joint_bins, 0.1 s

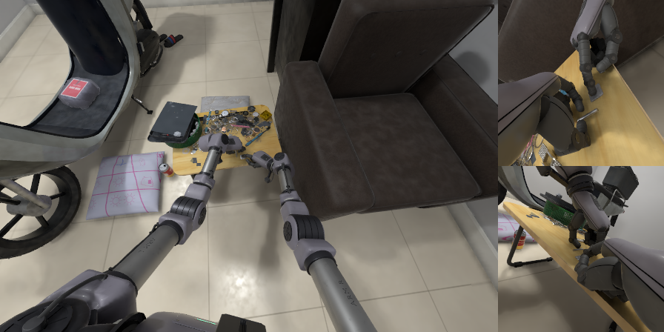R joints 39 -15 31 53 -47 -73, 593 79 -16, 4 43 -90, 58 73 37, 0, tips 33 78 94, 26 109 122, 5 40 64, -11 37 59, -27 36 54. L joints 34 -1 53 32 -59 -71, 644 173 -1, 19 4 -98, -53 84 -7, 5, tips 15 -32 108, 22 -60 109, 5 -44 74, -11 -40 66, -27 -38 59. Torso joints 14. Base. Camera 219 12 804, 40 8 -91, 21 -98 0

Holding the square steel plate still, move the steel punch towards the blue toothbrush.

128 128 128 128 128 128 0 128 128 128 128 129 127 128 128 128 128 128 128 128 128 128 128 128 128 128 128 128 0 128 126 128 128 130 128 128 128 128 128 128 128 128 128 128 128 128 128 128
